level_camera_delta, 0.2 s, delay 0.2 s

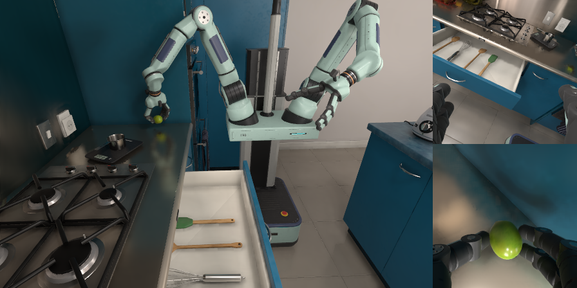R -344 461 1222, -13 91 39, 74 -17 65, 39, tips 0 -32 176, 15 29 178, -15 31 178. L 337 291 839, -81 57 -17, -39 -30 87, 152, tips 0 92 177, 15 -91 178, -15 -91 178. Camera 681, -1 46 89, 100 2 0

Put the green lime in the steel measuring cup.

R500489497501497501485t500509498i500494499m500492498 L500500501
